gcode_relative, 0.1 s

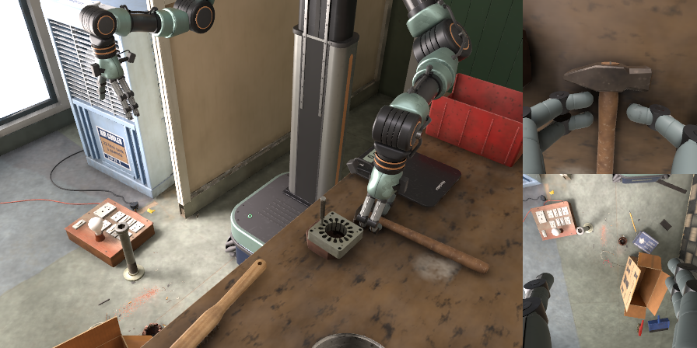R 544 -237 895, 0 0 -100, 0 100 0, 126, tips 0 -75 146, 12 74 147, -12 74 147. L 431 538 855, 0 0 -100, -100 -8 0, 34, tips 0 26 130, 12 -25 131, -12 -25 131. Camera 1131 843 1562, -58 -53 -62, -67 74 -1

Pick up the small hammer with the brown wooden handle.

T2 G91 G1 X0.0 Y0.0 Z0.0 A0.0 B0.0 C0.0 S31.9
T2 M100 (thumb) 0.0 -3.9 0.1
T2 M100 (index) 0.0 3.1 0.0
T2 M100 (middle) 0.0 2.6 0.0
